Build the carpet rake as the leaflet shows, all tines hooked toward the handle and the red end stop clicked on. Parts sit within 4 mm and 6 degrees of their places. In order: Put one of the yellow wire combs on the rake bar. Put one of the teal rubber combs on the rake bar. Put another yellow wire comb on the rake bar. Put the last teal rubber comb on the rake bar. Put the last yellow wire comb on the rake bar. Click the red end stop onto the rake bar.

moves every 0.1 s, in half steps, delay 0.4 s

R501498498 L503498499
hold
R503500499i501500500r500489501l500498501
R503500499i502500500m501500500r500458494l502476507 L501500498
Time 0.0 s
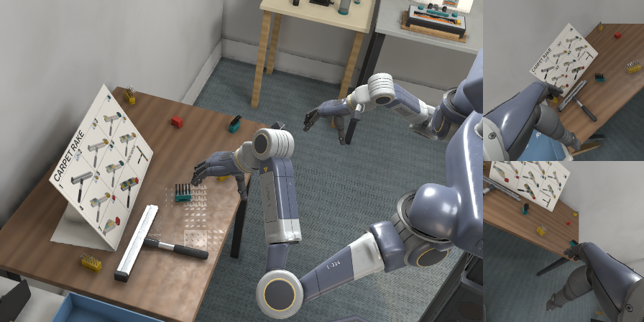C544 R584746544500600500412500547096t515488623i521606624m504606625r487607622l472604602e666738559 L508728466500600500588500453096t515512623i521394624m504394625r487393622l472396602e539719388

Rm502500500r502436467l506446496
Rm502500500r503447447l507438468
Ri501500500r502475452l504460454
hold
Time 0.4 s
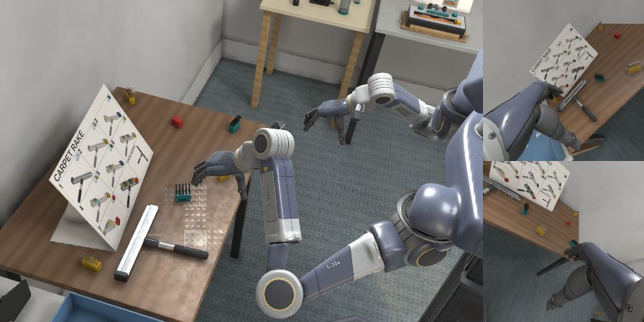C544 R584746544500600500412500547096t515488623i522605624m504606625r487601622l472603603e666738559 L508727466500600500588500453096t515512623i521394624m504394625r487393622l472396602e539718388

Rl501500485
Rr500500498l501500497
Rl501500498 B502499502
B507495508
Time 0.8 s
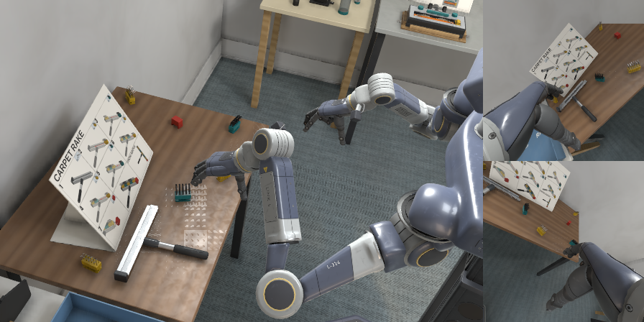C544 R584746544500600500412500547096t515488623i523605624m506606625r490540570l478538570e666738559 L508728466500600500588500453096t515512623i521394624m504394625r487393622l472396602e539719388

Rl500500498 B514489515
Rl500500498 B521484523
B528480530
B535476537
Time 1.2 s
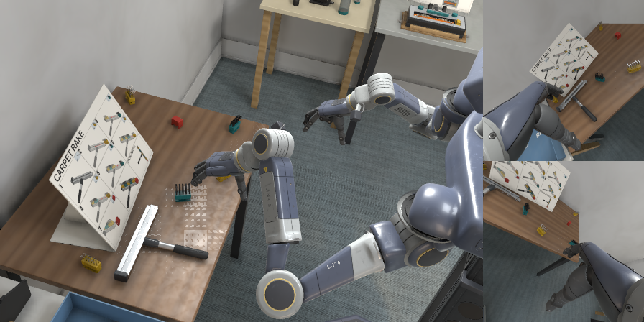C544 R583745544500600500411500546096t515488623i524605624m506606625r490540567l479539562e666738559 L508727466500600500589500454096t515512623i521394624m504394625r487393622l472396602e539719388

B540472542
B545469548
B549466552
B553464556
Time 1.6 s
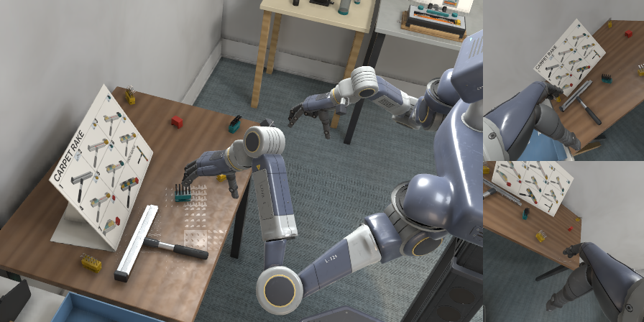C544 R570745550500600500408500540096t515488623i524605624m506606625r490540567l478539560e654738569 L501727466500600500592500461096t515512623i521394624m504394625r487393622l472396602e538719391

B555462559
B557461561
B558461561
B558461561
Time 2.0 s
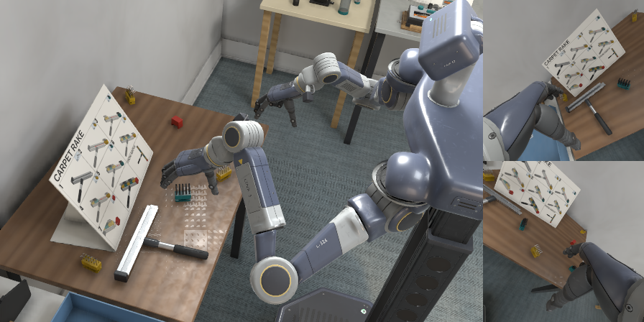C544 R543745558500600500403500525096t515488623i524605624m506606625r490540567l478539560e625738589 L487728466500600500597500475096t515512623i521394624m504394625r487393622l472396602e535719396

B556462560
B554463557
B551465554
B548468551
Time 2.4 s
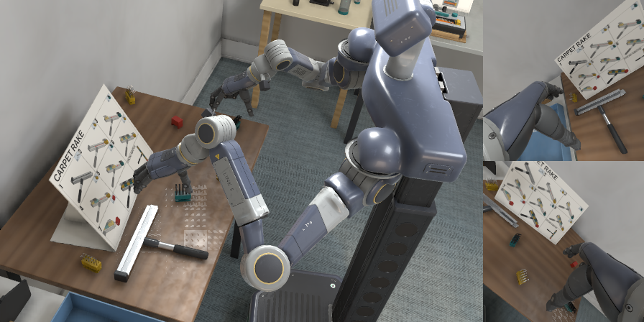C544 R509746564500600500400500507096t515488623i524605624m506606625r490540567l478539560e584738609 L471727462500600500600500493096t515512623i521394624m504394625r487393622l472396602e531719402

B543471546
B537474540
B531477534
B525482527
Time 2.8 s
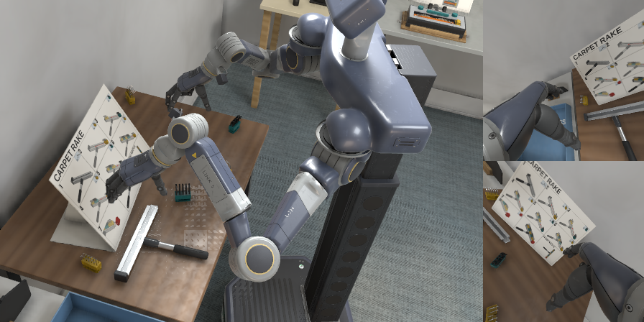C544 R477746563500600500401500490096t515488623i524605624m506606625r490540567l478539560e542738620 L457728456500600500599500510096t515512623i521394624m504394625r487393622l472396602e526719407

B518487520
B511492512
B505496505
hold
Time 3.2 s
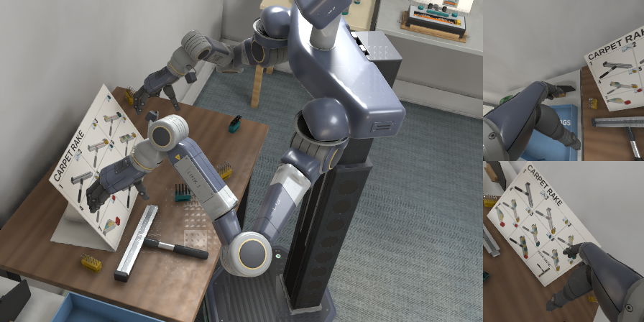C544 R455746559500600500402500478096t515488623i524605624m506606625r490540567l478539560e511738623 L448728450501600500598499522096t515512623i521394624m504394625r487393622l472396602e523719410

hold
hold
hold
hold
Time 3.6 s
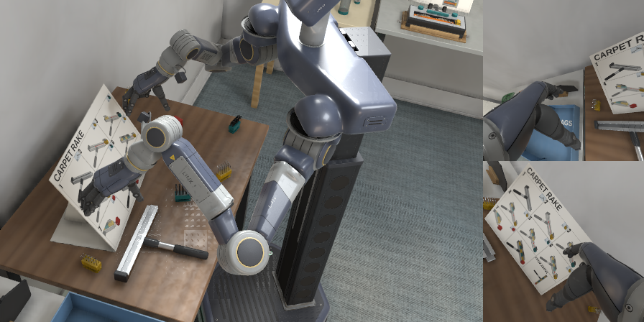C544 R450746557500600500403500475096t515488623i524605624m506606625r490540567l478539560e501738623 L445728449500600500597500525096t515512623i521394624m504394625r487393622l472396602e521719411

R502494501 L502494501
R504480500e498482499 L504480500e500482500
R504464500e500464500 L504464500e500466500
R503454499e498456499 L503454499e499456502
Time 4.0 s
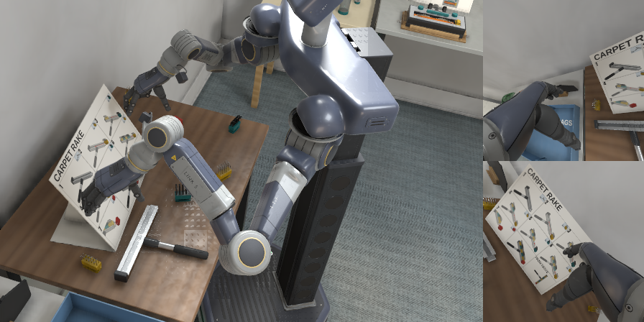C544 R450746557500600500403500475096t515488623i524605624m506606625r490540567l478539560e501738623 L446728449500600500597500525096t515512623i521394624m504394625r487393622l472396602e521719411

R502456501e498456499 L503456499e499458502
R502464501e503462499 L502464501e502462501
R502480501e503478499 L502480501
hold
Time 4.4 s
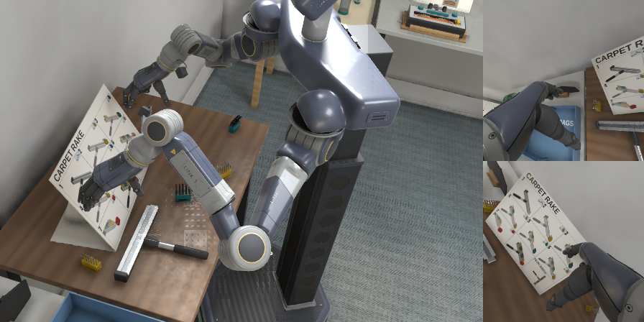C544 R450739557500600500403500475096t515488623i524605624m506606625r490540567l478539560e500732623 L446721449500600500597500525096t515512623i521394624m504394625r487393622l472396602e521712411

L503500499
hold
hold
R493514528500498500500t500502501i500497501m500498500
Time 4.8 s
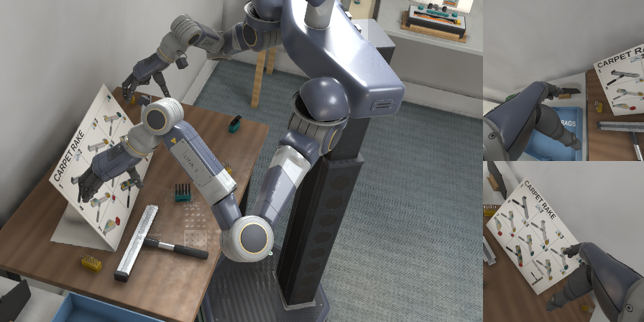C544 R450734557500600500403500475096t515488623i524605624m506606625r490540567l478539560e501726623 L446716449500600500597500525096t515512623i521394624m504394625r487393622l472396602e521707411

R483532560500496500500t500510501i500487501m500490500
R477544582500494500500t500511501i500485501m500488500
R473548591500492500500t500514501i500488500m500488500e590516514
R469550595499492502500t500512500i500490500m500488500e577508508
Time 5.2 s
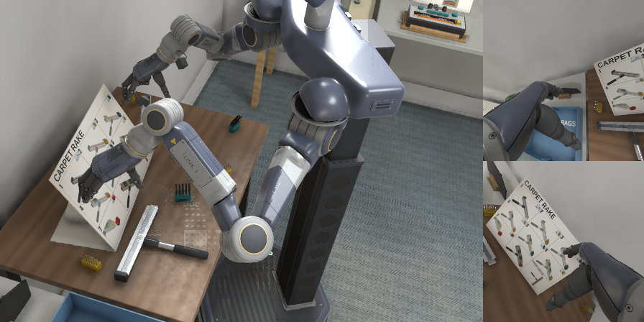C544 R450734557500600500403500475096t515488623i524605624m506606625r490540567l478539560e501727623 L446716449500600500597500525096t515512623i521394624m504394625r487393622l472396602e521707411

R469550595499492502500t500512500i500489500m500488500e561506504
R470552594502492501500t500512500i500489500m500488500e543504502
R470550594502492501500t500506500i500500499e528498503
R470550594502492501500t500508500i500498500m500497500r500501499l501500499e518494506
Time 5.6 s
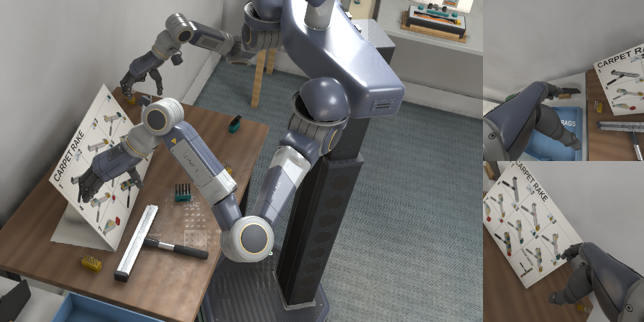C544 R443746578500600500405500470072t515503625i524589626m506592625r490540567l478539560e523731627 L446716449500600500597500525096t515512623i521394624m504394625r487393622l472396602e521707411

R471550595500492500500t500501500i500497500m500497500e505492508
R471550595500492500500t500503500m500496500e495492509
R470548594501492503500t500505499m500496499e487490511
R469550591501492503500t501517497i499493499m500491498r500500498l500500498e478488510
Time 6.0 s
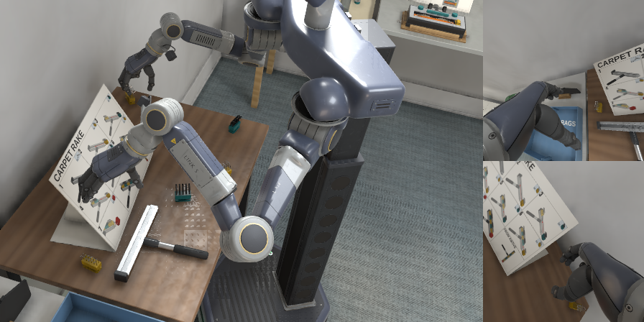C544 R437756596500600500406500465053t515513625i524581625m506580625r490540567l478539560e529732627 L446716449500600500597500525096t515512623i521394624m504394625r487393622l472396602e521707411

R471550592502494501500t500502500i500498500m500498500r500499500l500501500e469486509
R470550594502494501500t500496501i500501500m500501501r500500501l500500501e458484508
R472548590502492501500e451482508
R478538573502494501500e453482505
